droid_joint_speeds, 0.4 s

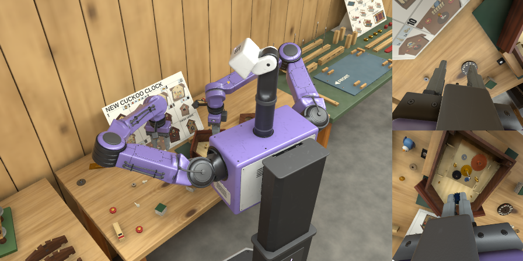R joints 119 22 75 117 86 91 13, 355 -4 983, 0 -1 -100, -74 67 -1, 11. L joints 136 57 47 122 -43 -91 39, 421 225 974, 0 -1 -100, -67 -74 1, 43. Torso joints 720. Base. Camera -691 637 2031, 68 -35 -64, -50 -87 -5

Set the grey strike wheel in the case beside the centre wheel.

[-0.22, -0.14, -0.17, 0.02, -0.21, -0.25, 0.26, 1.00, 0.00, 0.39, -0.10, -0.43, -0.06, -0.29, -0.55, 0.54, 0.000, 0.000, 0.000, 0.000]
